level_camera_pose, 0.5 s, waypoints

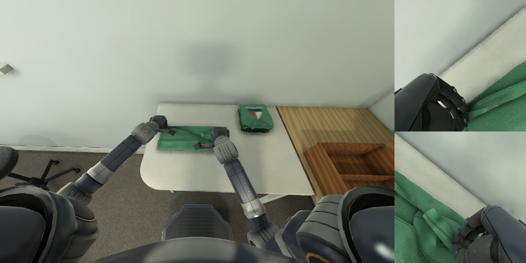R 94 582 369, 2 97 25, 5 -25 97, 0, tips 16 44 122, 21 57 125, 4 54 123, -13 52 122, -28 54 110. L -184 592 450, 1 97 24, -5 24 -97, 0, tips 16 -43 122, 21 -57 125, 4 -56 124, -12 -53 122, -28 -54 109. Base. Head 0 54. Camera 1419, 0 81 59, 100 0 0
R523646342502597525505475597000t500500500i500500500m500500500r500500500l500500500 L454648362501597524495524403000t500500500i500500500m500500500r500500500l500500500 B500500500 E500500

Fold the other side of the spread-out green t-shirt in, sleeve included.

R524646342502597523505477597001t501508497i500492497r500501500 L454648362501597523495523403000t500492497i499509497m500501499 E499500
